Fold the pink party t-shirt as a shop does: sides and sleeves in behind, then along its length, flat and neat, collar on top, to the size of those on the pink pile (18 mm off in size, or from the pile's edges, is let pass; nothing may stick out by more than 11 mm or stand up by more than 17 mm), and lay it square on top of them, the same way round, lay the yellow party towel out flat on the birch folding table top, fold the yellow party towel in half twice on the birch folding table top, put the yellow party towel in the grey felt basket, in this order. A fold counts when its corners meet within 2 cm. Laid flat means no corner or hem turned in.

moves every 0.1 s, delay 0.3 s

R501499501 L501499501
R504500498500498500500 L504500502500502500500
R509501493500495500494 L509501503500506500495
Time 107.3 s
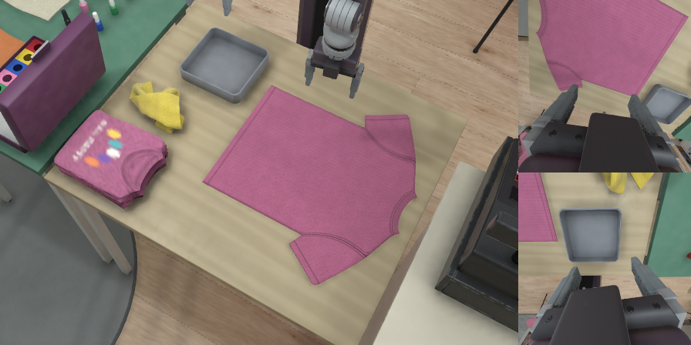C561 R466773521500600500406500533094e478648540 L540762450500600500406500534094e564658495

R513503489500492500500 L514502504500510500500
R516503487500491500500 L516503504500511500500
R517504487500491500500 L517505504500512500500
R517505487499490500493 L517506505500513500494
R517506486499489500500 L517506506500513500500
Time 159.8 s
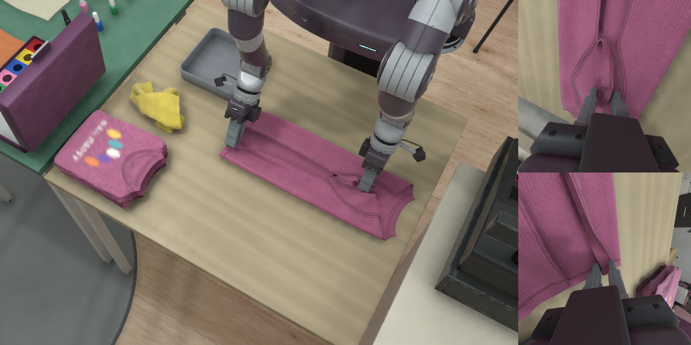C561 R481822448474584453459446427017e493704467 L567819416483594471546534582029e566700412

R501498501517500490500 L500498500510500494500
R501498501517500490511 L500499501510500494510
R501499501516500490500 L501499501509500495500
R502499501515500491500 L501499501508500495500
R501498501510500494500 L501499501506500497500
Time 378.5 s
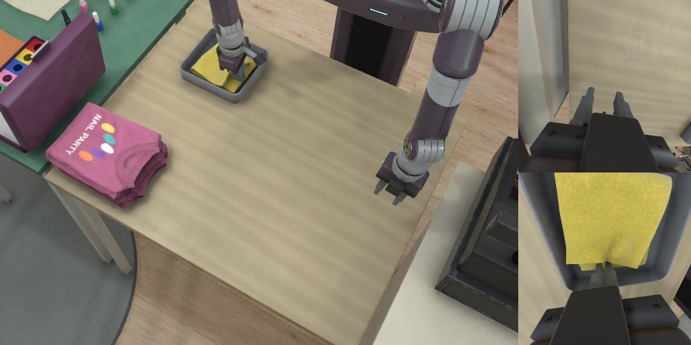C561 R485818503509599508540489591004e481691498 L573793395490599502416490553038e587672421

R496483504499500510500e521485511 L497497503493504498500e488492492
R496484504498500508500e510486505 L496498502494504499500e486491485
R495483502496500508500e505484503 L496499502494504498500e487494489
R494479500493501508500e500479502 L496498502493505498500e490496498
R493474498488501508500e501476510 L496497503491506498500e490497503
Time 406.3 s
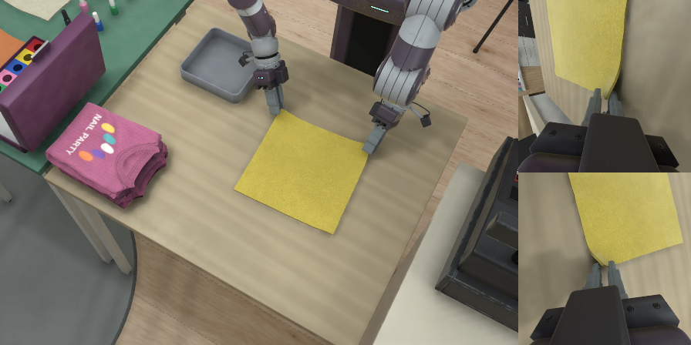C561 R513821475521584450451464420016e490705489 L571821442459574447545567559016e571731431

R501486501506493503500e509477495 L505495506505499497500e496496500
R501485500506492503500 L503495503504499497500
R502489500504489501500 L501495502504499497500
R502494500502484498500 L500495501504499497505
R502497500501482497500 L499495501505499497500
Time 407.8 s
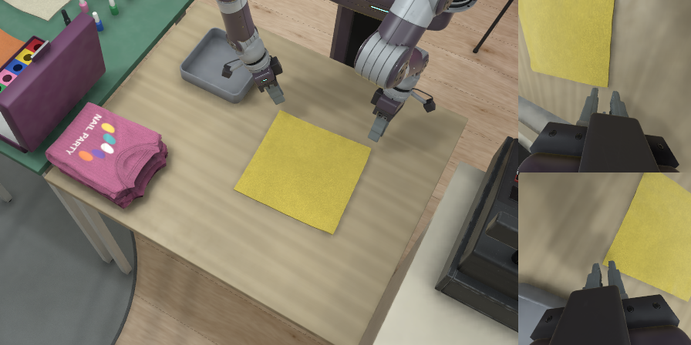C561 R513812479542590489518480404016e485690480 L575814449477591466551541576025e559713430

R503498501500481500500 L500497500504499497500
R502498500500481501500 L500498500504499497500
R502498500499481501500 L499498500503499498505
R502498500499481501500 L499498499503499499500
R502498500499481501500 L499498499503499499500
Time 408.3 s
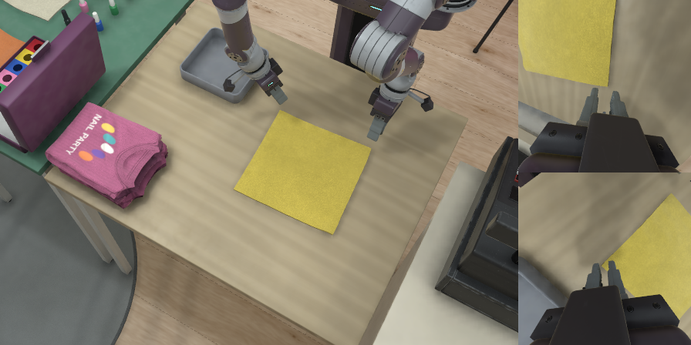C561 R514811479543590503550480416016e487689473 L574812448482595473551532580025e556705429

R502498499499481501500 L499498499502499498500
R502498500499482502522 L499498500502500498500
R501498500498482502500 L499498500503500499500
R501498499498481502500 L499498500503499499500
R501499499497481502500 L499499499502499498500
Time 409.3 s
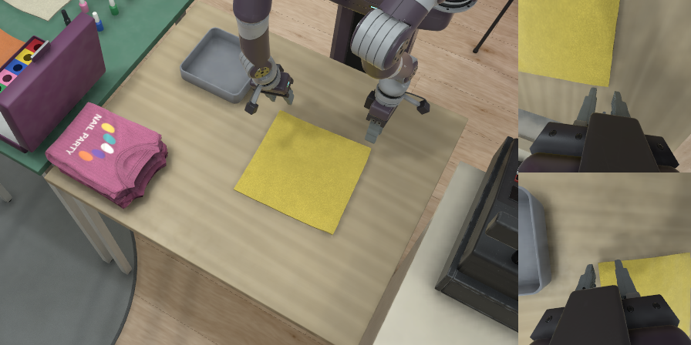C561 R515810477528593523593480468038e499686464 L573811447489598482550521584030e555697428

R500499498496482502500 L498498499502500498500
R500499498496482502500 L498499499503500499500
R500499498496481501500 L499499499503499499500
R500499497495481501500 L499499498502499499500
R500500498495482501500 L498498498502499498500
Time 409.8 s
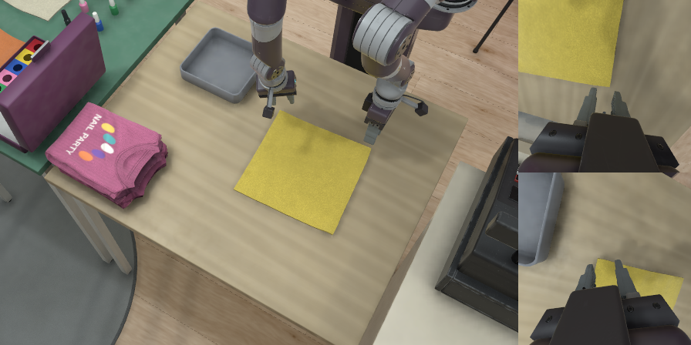C561 R515810475517595525598482502038e505684461 L572810446492599486550516585030e556693428

R500500498495482501500 L498498498503499498500
R499500498495482501500 L498499498
R499499497494482501500 L498499498502499499500
R500499497494482501500 L499499499503499498500
R500500497494482501500 L499498499
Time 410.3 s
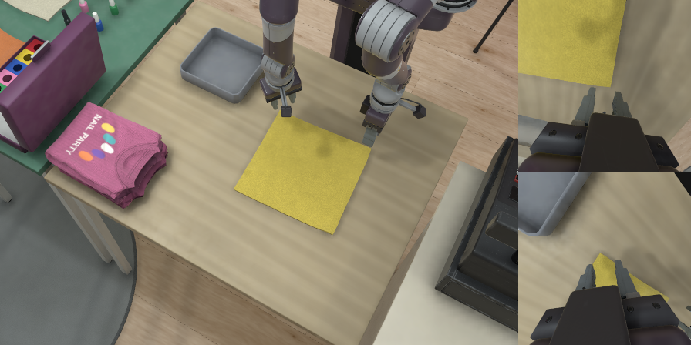C561 R514810473507597521592485536038e511683461 L571810445495599491549511587034e556690427

R499500497494482500500 L499499498502500499500
R499500497494482500500 L498499498503499499500
R499500497494482500500 L498499498503499498500
R499500496493482500500 L498499497502499498504
R499500497493482499500 L498499497502499499500
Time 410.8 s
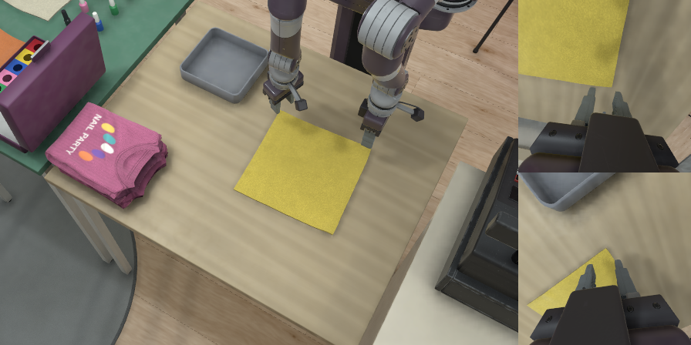C561 R514810471501599512575491565038e514682463 L570809443497600495548506588034e557687426

R499500497494484499500 L498499498502499499500
R499499498497490499500
hold
R500499501
hold
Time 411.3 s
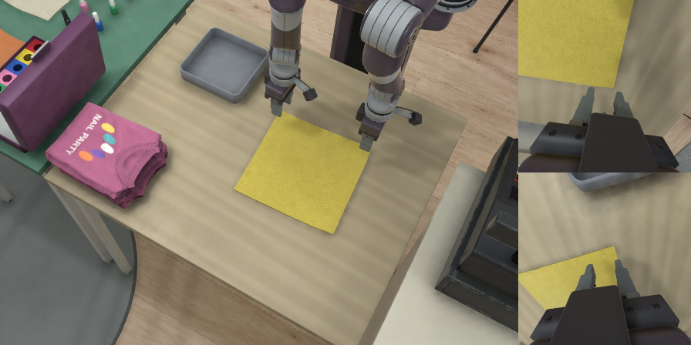C561 R514810469500600501550499586038e514682467 L569809442499600499546501589038e558685426

hold
hold
R495499490499499500500 L495499490
R490499479 L489499478
R486499471500499500500 L484499469500499500500
R484499468 L482499465
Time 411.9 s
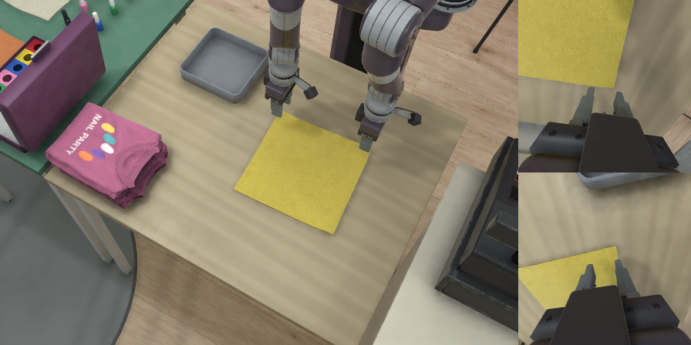C561 R513810468500600500548500588038e514682467 L569809441500600500546500589038e557685426

R482499464500499500500 L481499463
R482499462499498500500 L481499461500499500500
R481499460 L480500460
R480499460 L479500458
R480501460 L479502459500500500500
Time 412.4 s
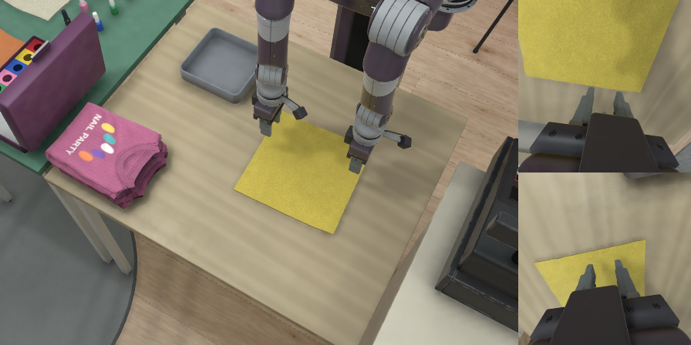C561 R505810451500600500546500589038e509683465 L560809424500600500545500589038e560682424

R481504461 L480504461
R483507464 L482507464
R484508467 L484508467
R486507472 L486508471
R488506477 L488507476
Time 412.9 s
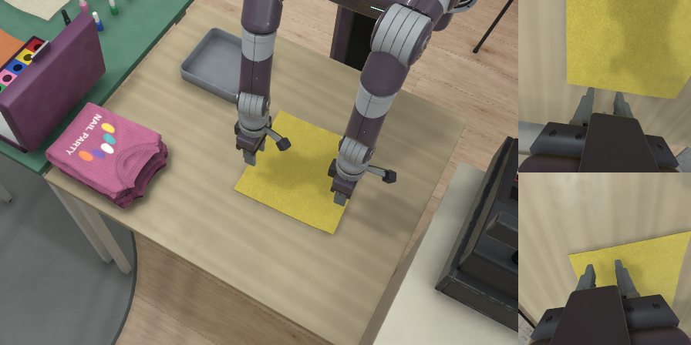C561 R495812430500600500545500589038e504690462 L550811402500600501545499589038e562686421

R493504486499499500500 L493503487
L498500496
hold
hold
hold
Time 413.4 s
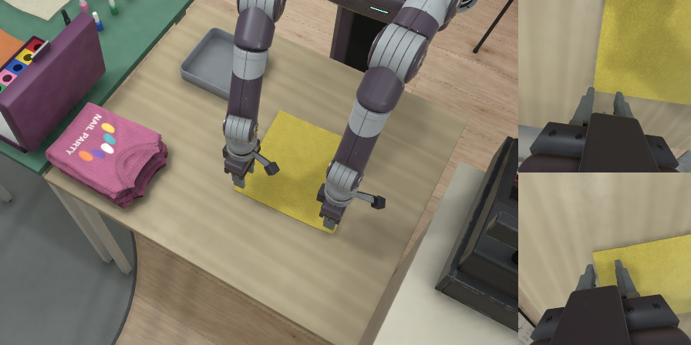C561 R489816418500600500544500590038e501702460 L544814390500600501545499589038e562696420

R500504502 L500505501
R500510503 L500510501
R500513503 L500513502
R500513502500501501500 L500513502
R500512503 L500512501499499500500
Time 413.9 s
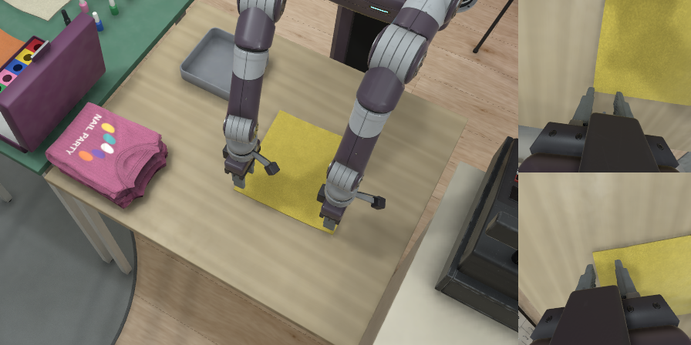C561 R489817419500600500544500590038e501702460 L544816390500600501545499589038e562697420

R500511502500500500500 L501511501
R500509501 L500508501
R501507501 L500506501
L500503501
R500500501
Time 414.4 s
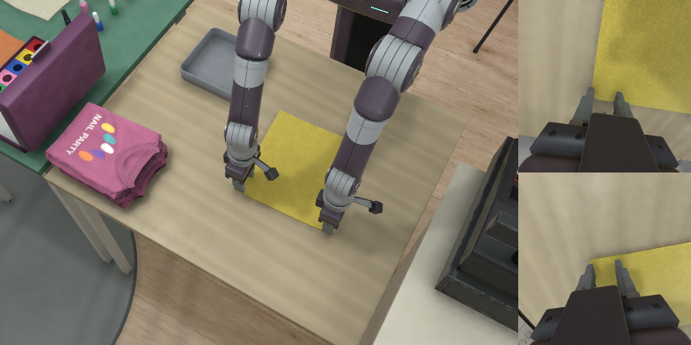C561 R489824419500600500545500589038e501709460 L544823390500600500544500590038e562704420

hold
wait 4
R501501501 L500501501
R501502501
R500503501
R500503501 L501501501
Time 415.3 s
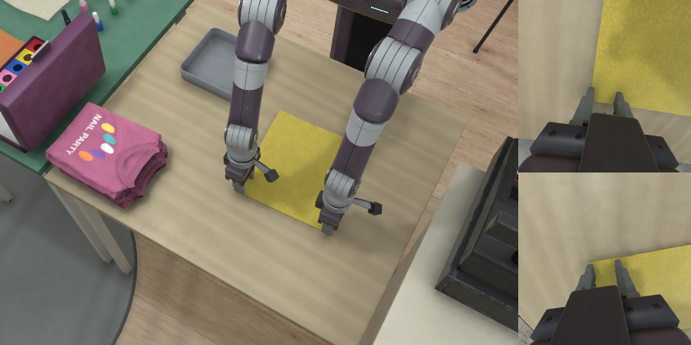C561 R489825419500600500545500589038e501712461 L544824390500600500544500590038e562706420

R500504501
R500503501 L500502501
hold
R500503502500500500495 L501502501500500500495
R501502503 L501502502
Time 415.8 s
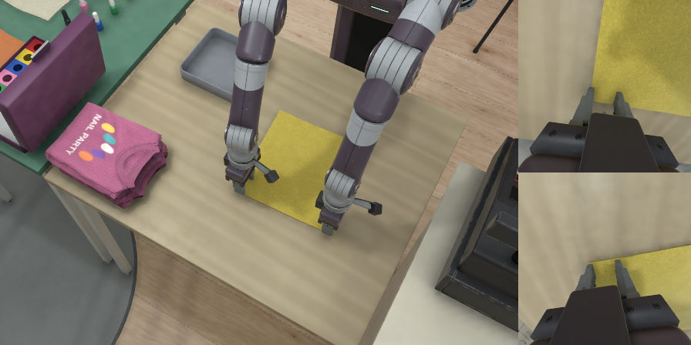C561 R489826419500600500545500589038e501713461 L544824390500600500544500590038e562707420

R501503504500500500495 L501501503500500500495
R501503504 L502502504
R502502504500500500495 L502502504500500500495
R502503505 L502501504
R502503505500500500495 L502502504500500500495
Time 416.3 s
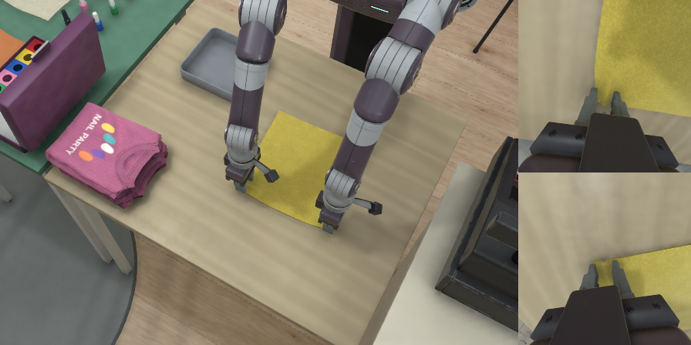C561 R489826420500600500545500589028e501713461 L544824391500600500544500590028e562706420

R502502506 L502502505
R502503505501500500495 L502502504500500499495
R502503505 L502501504
R502503505501500500493 L502502504501500500493
R502503507500500500493 L502502505501500500494
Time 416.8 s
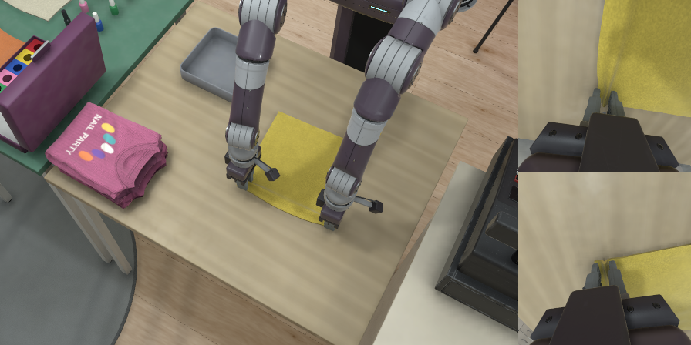C561 R490826420500600499545501589018e501712461 L544824392500600499544501590018e562706420

R502503506 L502502504
L502502504
hold
R501503504501500500490
hold
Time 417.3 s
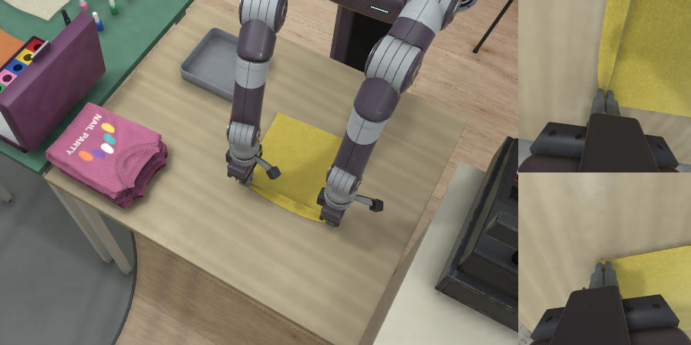C561 R490826422499600499545501589005e502711461 L545824393500600500544500590006e562705420

hold
R503497507 L503496506500500500500
R504492510 L505491510
R505487511500500500500 L505486511499500500500
R505484511499500500500 L505484512499500501500
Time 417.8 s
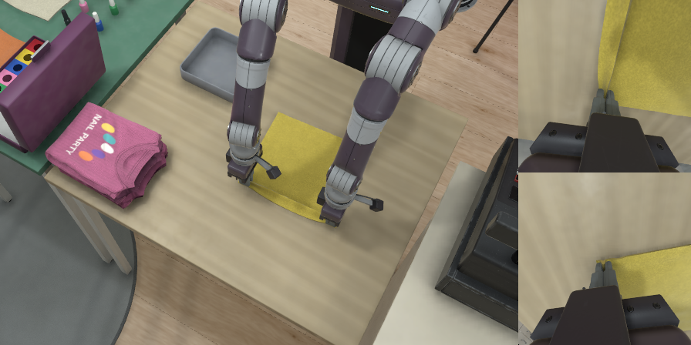C561 R490826422499600500545501589004e502711461 L545824393500600500544500590006e562705420

R505482513499500500500 L506483513499500501500
R505482513498500500500 L507482514498500501500
R506482514497500501500 L507481515498500501500
R507482516497499501500 L507481516497500502500
R508482518497499501500 L507482518497500503500
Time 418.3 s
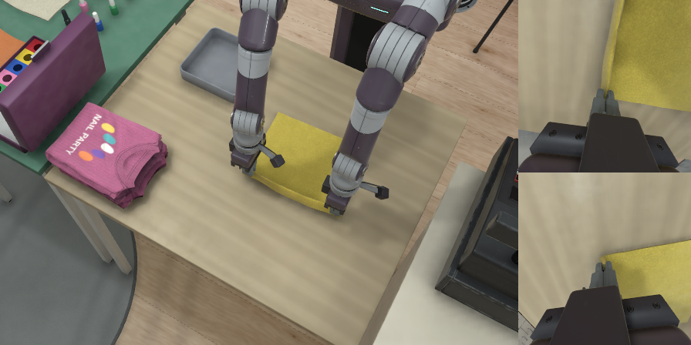C561 R493820427499600498545502590004e502701461 L547818398499600498544502590006e562695420

R509483519496500501500 L508484519496500503500
R509487520494500501500 L509488521495499503500
R509491521492499502500 L510491523494499504500
R510494522491499502500 L511493524493500505500
R511495523491499502500 L511495524492500506500
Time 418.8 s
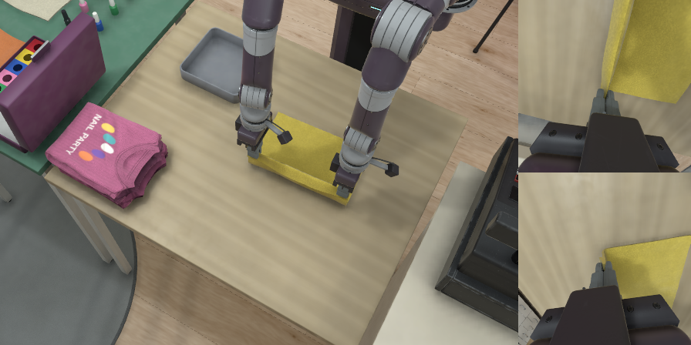C561 R497811435498600492544508589004e504687463 L551809406495600492544510589006e562683422

R511500522491500502500 L511499523492499506500
R509505521491500503500 L511504523493499505500
R509510520491500503500 L510510521493500505500
R509514519492499502500 L509514520493500505500
R508516519492499502500 L508515520493499504500
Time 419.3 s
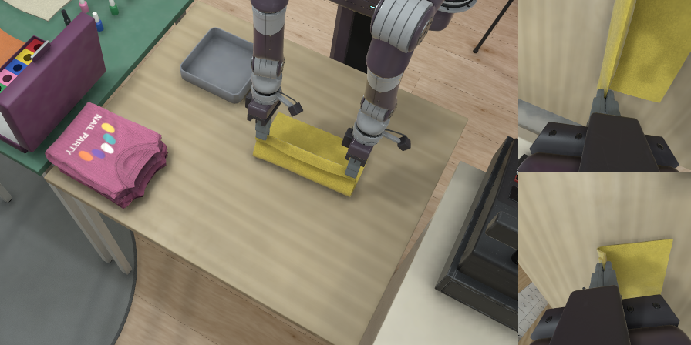C561 R502808446495597476542523587004e507682467 L556806418486597479541525588006e561681425

R508515517493500503500 L508515519494499503500
R508514517494500504500 L508514517494500503500
R507513515494500504500 L508512516494500502500
R506512514494500504500 L507511515494499502500
R506511513495500504500 L506511514494499501500
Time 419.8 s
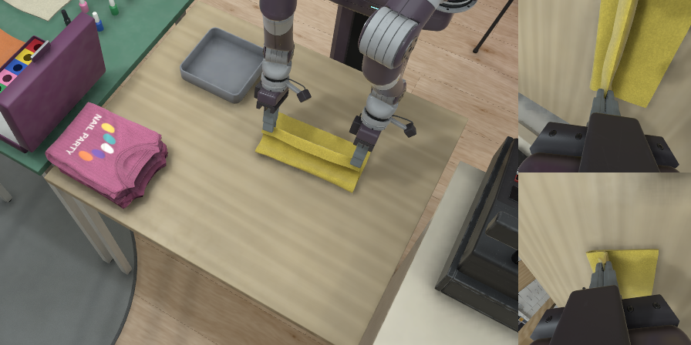C561 R506815455491593463541537583004e510691469 L561813428479592468538538584006e558696427

R506511512496500504500 L505511512494499501500
R505509509496500503500 L505509511495500501500
R503505506 L504505507
R501502503499500501500
hold
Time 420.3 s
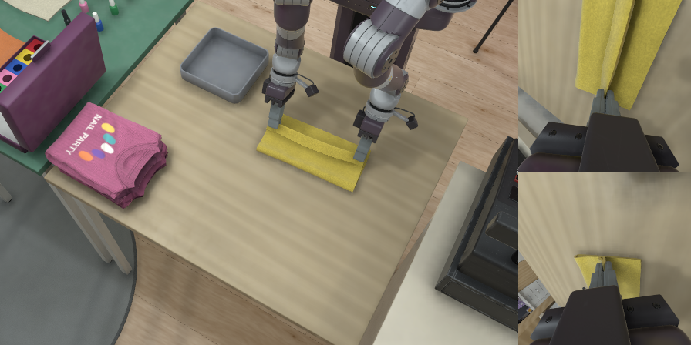C561 R509821462485588455538547580004e518702470 L564819435477588458536548580006e553710434

hold
R500498500500500500514 L500499500500500500510
R500497499500500500524 L499498500500500500522
R499496497 L498496498
R498496496500500500512 L498495496500500500513
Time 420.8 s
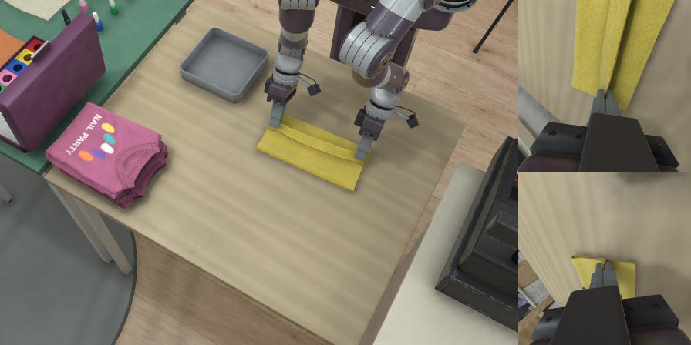C561 R510823463483587454537549579004e520705471 L565821437476587456536550579006e553713436

R498495495 L498495495
R498495495 L498496496
R498495497 L498495497
R499495500501500499500 L500495499502500499500
R502495504503500499500 L502495504503500499500
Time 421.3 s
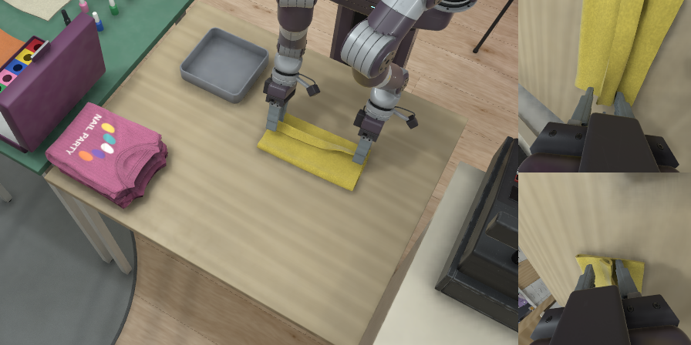C561 R509821462483587454537549579040e519703470 L564819435476587456536549579041e553711434

R504494507504500498500 L503494507504500498500
R505494510505500497500 L505493510505500497500
R505494512506500497500 L505493512506500497500
R505493512507500497500 L505493513506500497500
R506492513507500497500 L506493513506500497500
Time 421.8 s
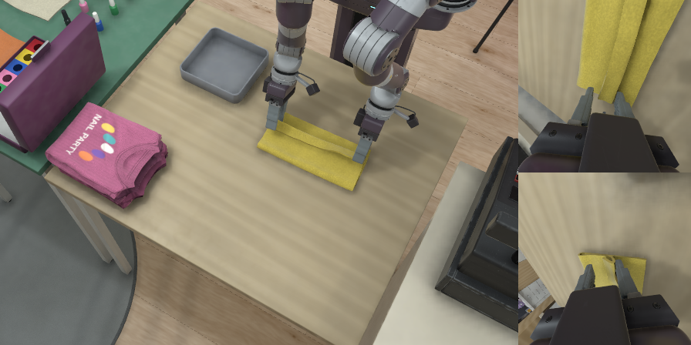C561 R509819462485589457538546581040e518699470 L564817436478589460537546581041e553707433

R506492512506500497500 L506492512507500497500
R506491512506500497500 L505491511507500497500
R504490510507500497500 L504490509507499497500
R503490507507500497500 L503491508506500497500
R502494504 L502494505504500499500
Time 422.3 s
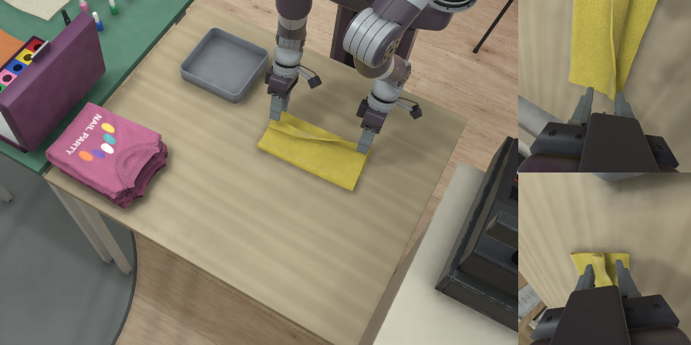C561 R512815468490594467540534585040e518693470 L567813442483594470539534586041e553701433

L501497502
hold
hold
R502497498501497500500 L502498499501498499500
R503496496503493500500 L504496498502497499500
